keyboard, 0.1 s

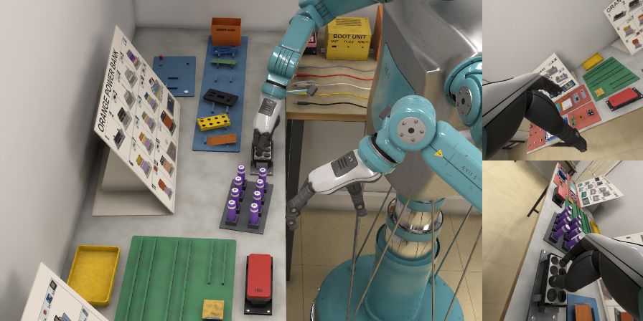R 67 1132 1294, -8 100 1, -43 -2 -90, 10, tips 15 29 124, 15 63 125, 6 45 62. L 150 818 770, 0 100 0, 99 0 16, 96, tips 15 12 123, 21 -106 124, 4 -106 125. Base. Camera 1997, 1 67 74, 100 -1 0

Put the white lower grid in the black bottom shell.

R> a1 f1 l3 x10
